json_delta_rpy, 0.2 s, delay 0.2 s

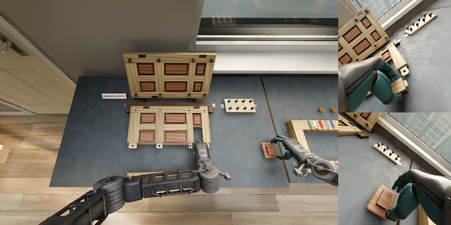R 306 -538 46, 0 0 -100, 100 4 0, 56, tips 15 12 124, 24 82 125, 6 82 125, -10 40 66. L 293 -157 28, 3 0 -100, -100 0 -3, 29, tips 15 -23 124, 23 -67 125, 6 -68 125, -10 -43 56. Base. Head 0 69. Camera 216 0 785, 36 0 -93, 0 -100 0

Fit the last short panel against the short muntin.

{"right": {"position": {"x": -1.2, "y": 1.5, "z": -7.0}}, "left": {"position": {"x": 14.6, "y": -0.5, "z": 0.2}, "grip": 0.15}}
